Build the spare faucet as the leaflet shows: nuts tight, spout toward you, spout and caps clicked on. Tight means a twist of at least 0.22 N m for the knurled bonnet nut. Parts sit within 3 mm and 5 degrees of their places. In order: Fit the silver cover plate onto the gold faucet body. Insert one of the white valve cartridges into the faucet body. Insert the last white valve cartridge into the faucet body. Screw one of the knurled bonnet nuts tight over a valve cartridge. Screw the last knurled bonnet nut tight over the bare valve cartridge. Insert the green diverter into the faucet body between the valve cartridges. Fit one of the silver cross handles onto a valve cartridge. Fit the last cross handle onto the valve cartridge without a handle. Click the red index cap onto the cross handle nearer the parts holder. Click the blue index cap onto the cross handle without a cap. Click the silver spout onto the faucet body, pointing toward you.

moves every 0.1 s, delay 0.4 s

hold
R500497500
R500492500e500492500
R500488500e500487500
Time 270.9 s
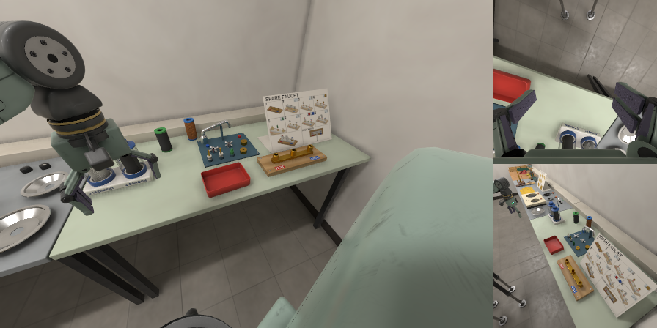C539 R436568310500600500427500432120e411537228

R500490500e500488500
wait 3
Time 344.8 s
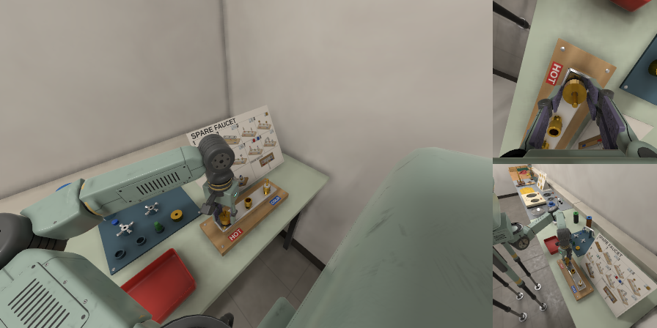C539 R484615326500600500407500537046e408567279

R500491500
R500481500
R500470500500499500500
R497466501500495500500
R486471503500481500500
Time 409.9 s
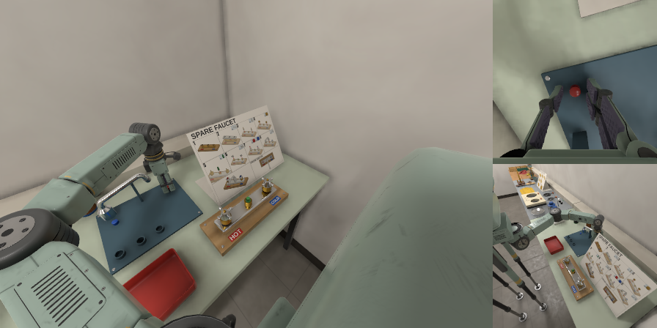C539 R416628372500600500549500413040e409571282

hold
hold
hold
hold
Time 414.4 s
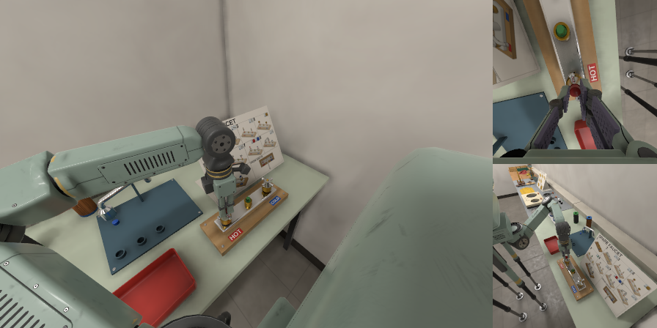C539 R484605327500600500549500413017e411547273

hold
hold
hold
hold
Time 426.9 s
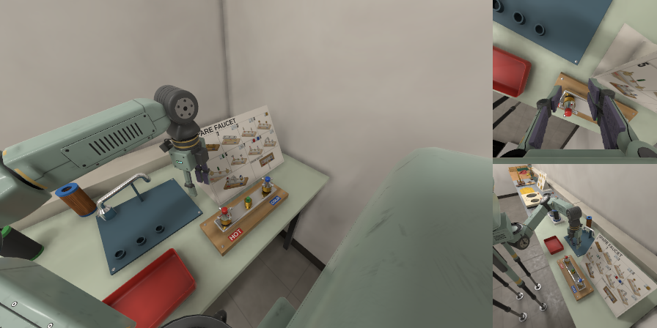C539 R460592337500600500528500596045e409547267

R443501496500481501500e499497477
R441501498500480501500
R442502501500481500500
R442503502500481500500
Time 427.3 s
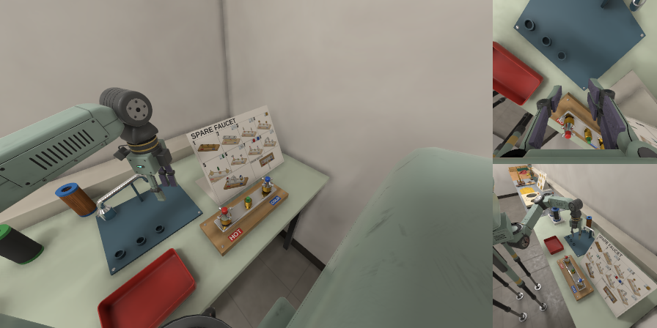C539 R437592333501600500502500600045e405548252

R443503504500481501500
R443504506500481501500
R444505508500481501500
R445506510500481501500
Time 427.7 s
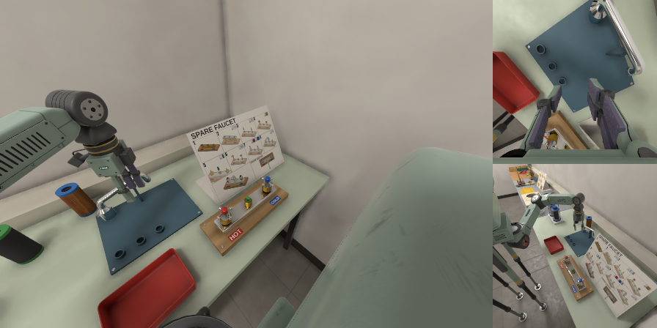C539 R413592333501600500474500597045e405548244

R449507510500483501500
R460510509501486501500
R474509507501490501500
R489505505
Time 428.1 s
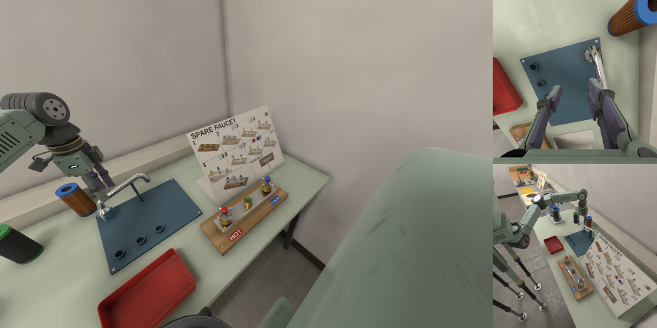C539 R389594335501600500448501586045e404549247

R498501503
hold
R501500500500500501500
hold
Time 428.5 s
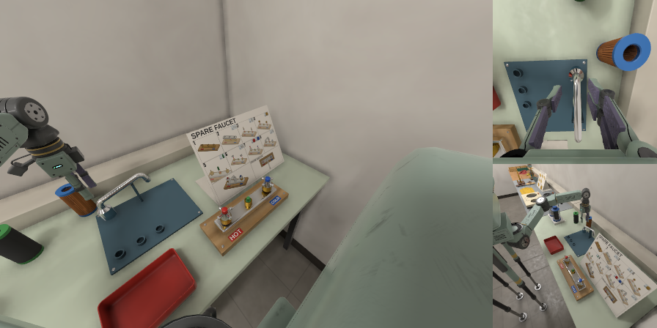C539 R374597337501600500433501575045e404552254

hold
R499517500500499500500
R499533500
R499540499500499500500
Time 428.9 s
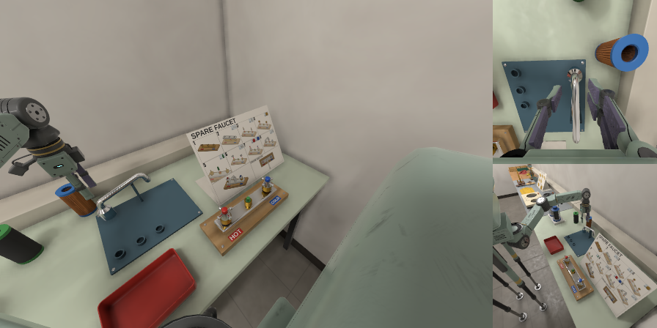C539 R374597338500600500433500575045e404552254

R500534500
R500526500
R500518501
R500509500
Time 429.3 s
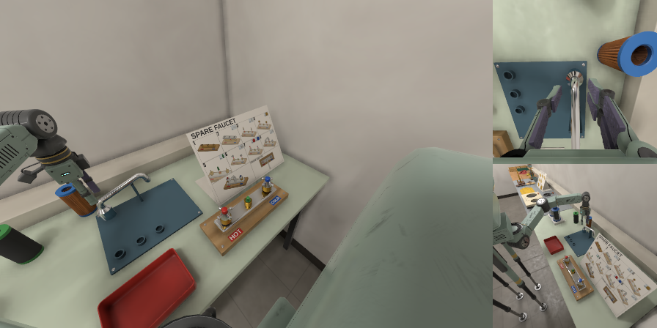C539 R374606338500600500433500574045e403555253

R500503500
hold
hold
R500500500500500500464
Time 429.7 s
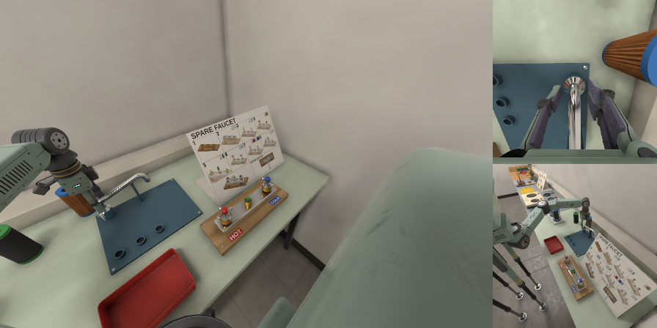C539 R374616338500600500432500574045e402560252

hold
hold
hold
hold
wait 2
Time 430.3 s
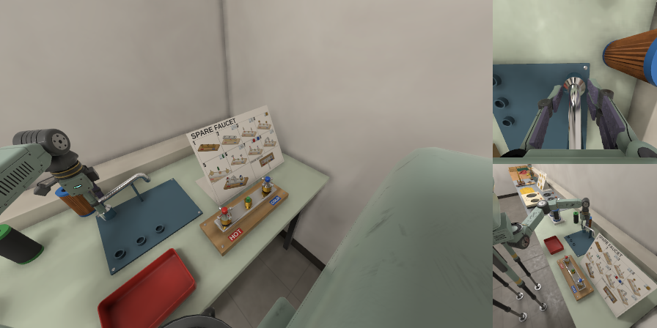C539 R374616338500600500432500574039e402560252

hold
hold
hold
R500493500
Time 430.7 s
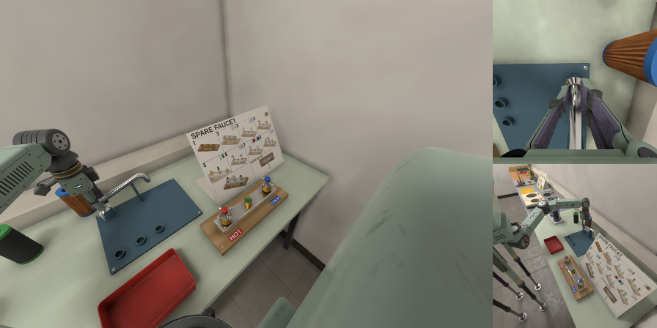C539 R374616338500600500432500574018e402560252

R500480500
R501463500
R503449500501502500500
R515451501500506500500e506481502
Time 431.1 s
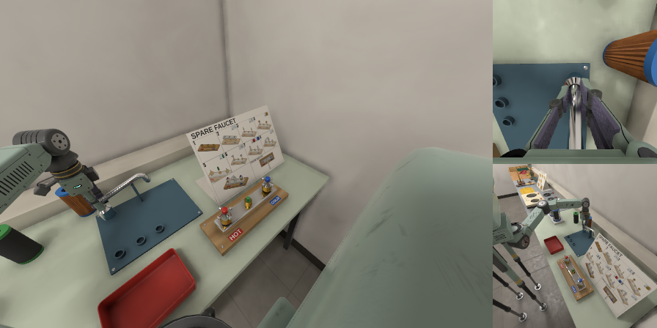C539 R374616338500600500432500574017e402561252

R535464502500513500500e504486497
R550481503500518500500e503490493
R557488502500520499500
R559491502499520499500
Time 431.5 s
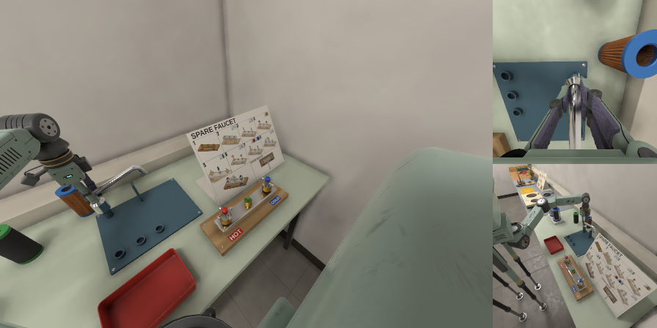C539 R374603338500600500433500574017e403554253

R559493502499520499500
R560495503500521499500
R558496503500520498500
R558497503500520498500
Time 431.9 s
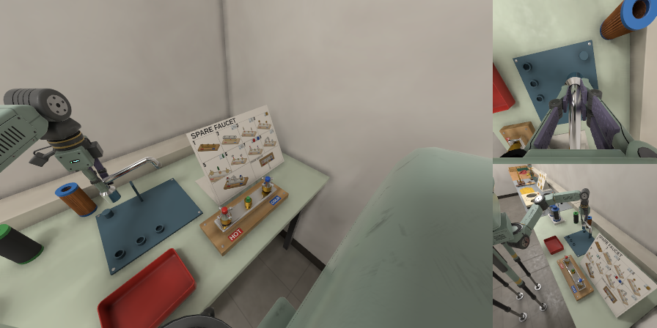C539 R392592339499600500452499587017e405549251

R560498503500520499500
R559498502500520499500
R560498502500520499500e504500522
R558499503500520499500
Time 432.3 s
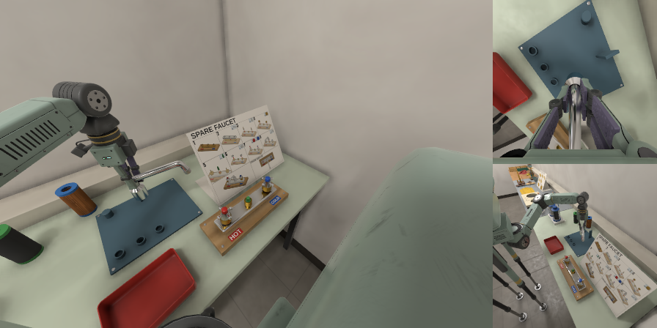C539 R416590340499600500479500598017e406546252

R559500503500520499500
R559500503499520499500
R558500502499520499500
R559501503500520499500
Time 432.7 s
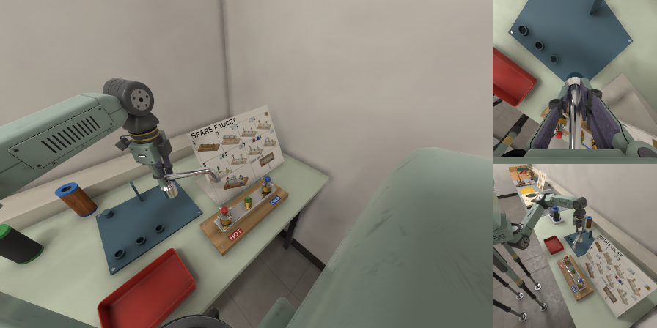C539 R441589341499600500508500600017e408545258

R559502503500520499500
R559503502500520499500e520502539
R559504502500520499500
R552507502500518499500
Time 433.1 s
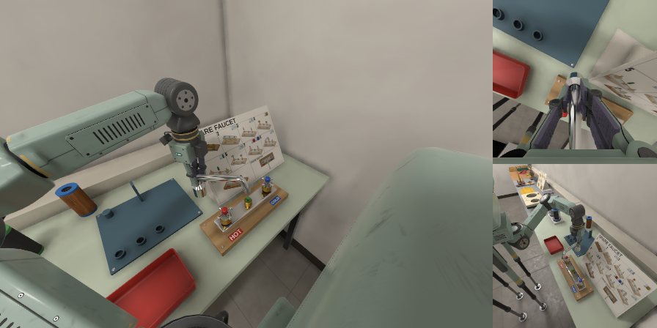C539 R465589342499600500536501593017e412544271

R542510502500516499500
R526509502500510499500
R512504501
R502500500500501499500
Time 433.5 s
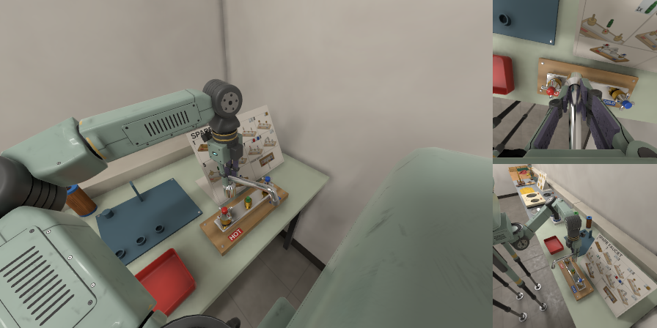C539 R490590343499600500561500579017e421543287

hold
hold
R499504500
R499509500
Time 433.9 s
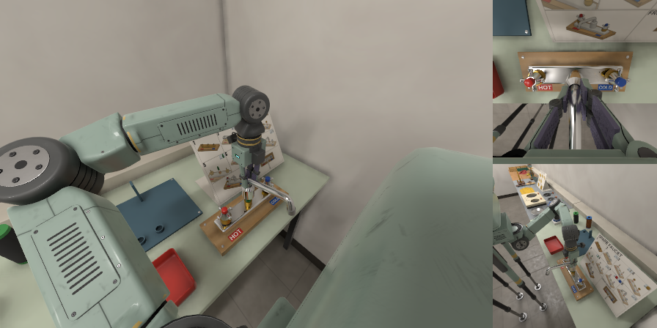C539 R502594344499600500573500568017e427543295

R499512501
R500512500
R500512500
R500513500
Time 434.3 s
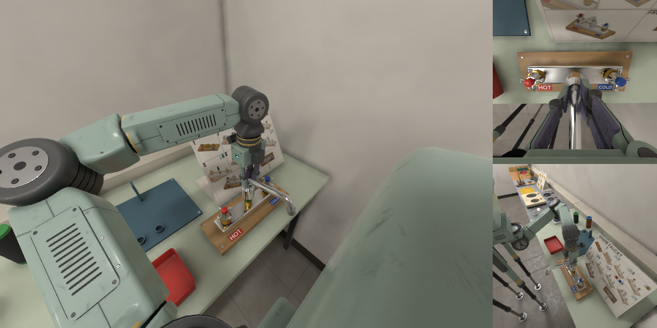C539 R502594344500600500573500568017e426544295

R500514500
R500513500
R500512500
R500512500
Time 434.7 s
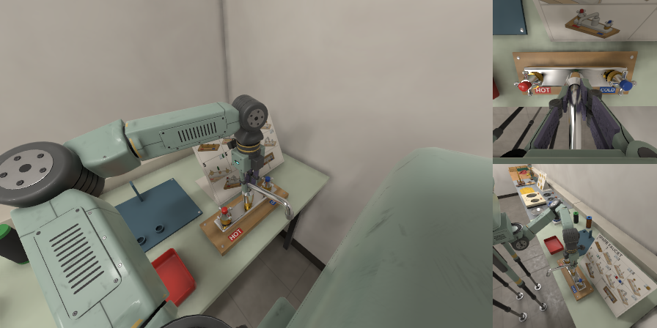C539 R502599344500600500573500568017e426546296

R500512500
R500516501
R499516501
hold
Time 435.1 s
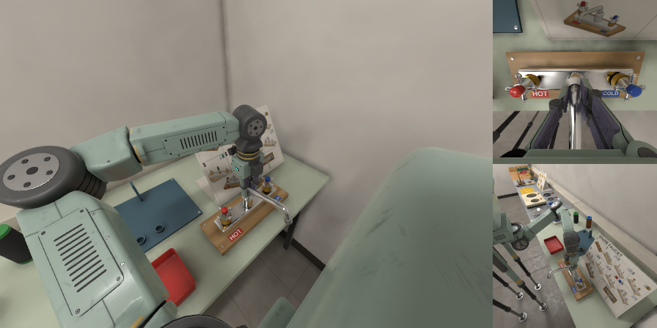C539 R502605344500600500573500568017e425548296

hold
R499506501
R499499501e499502500
R499497500
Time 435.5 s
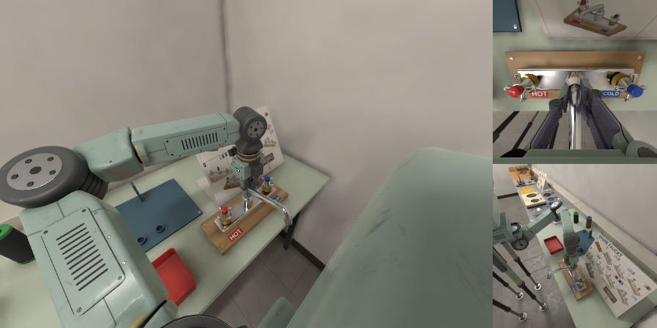C539 R502606344500600500573500568017e425548297

R499497500501500499500
hold
hold
R499497500501500500532
hold
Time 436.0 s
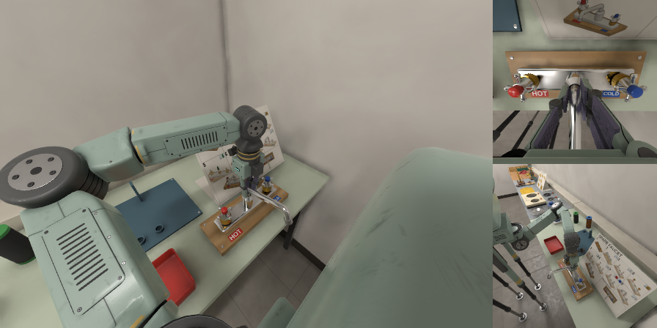C539 R502605344500600499573501568017e425549297

hold
hold
hold
hold
hold
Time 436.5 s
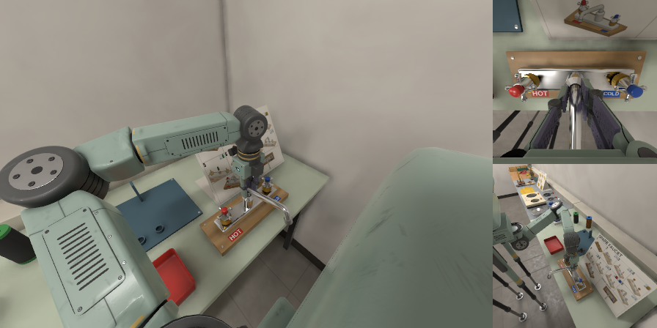C539 R502605344499600500573501568023e425548297

hold
R500494500
R500482500
R500467500
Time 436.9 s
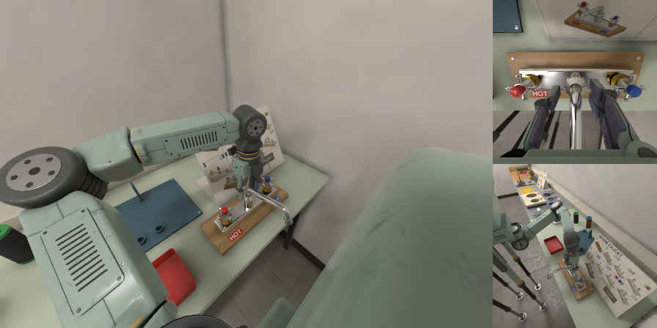C539 R502605344500600500573500568049e425548297

R500456500
R500449500
R500446500
R500451500e510483498
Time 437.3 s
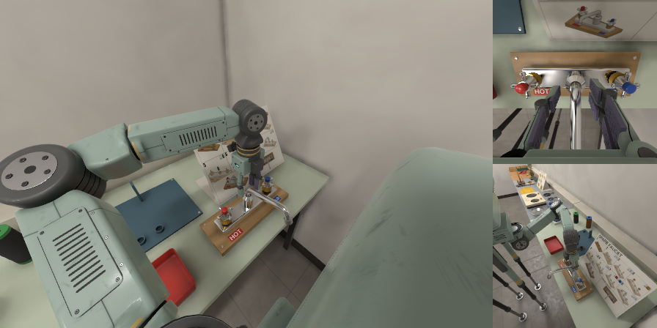C539 R502600344500600500573500568049e426547296

R500462500
R500475500
R501489500
hold
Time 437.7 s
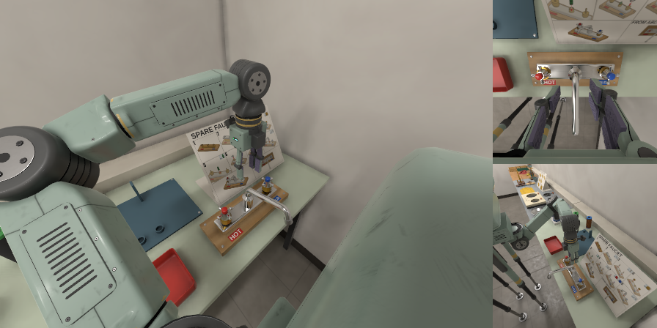C539 R502579344500600500573500568049e429538294

hold
hold
R500500500
hold
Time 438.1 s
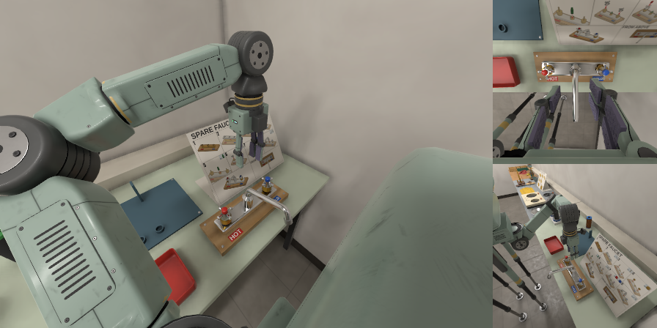C539 R502570344500600500573500568049e431534293

hold
hold
hold
hold
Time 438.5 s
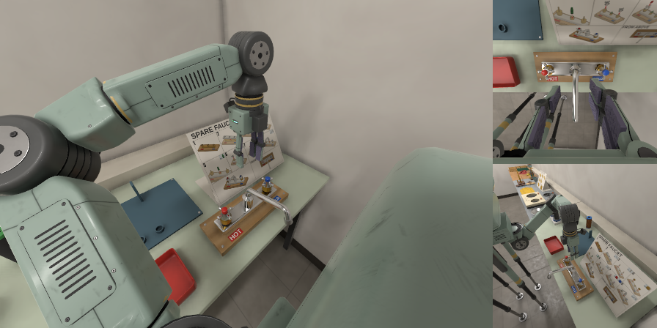C539 R502570344500600500573500568049e432534294

hold
hold
hold
hold
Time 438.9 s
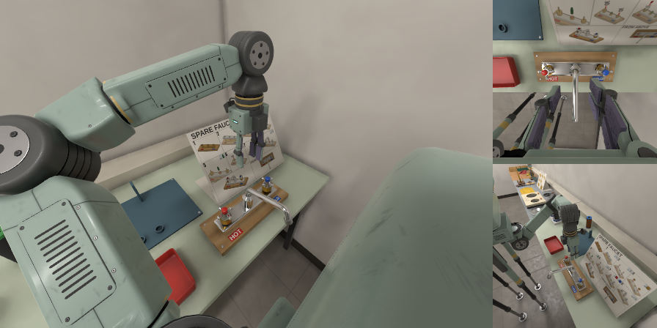C539 R502570344500600500573500568049e432534294

done
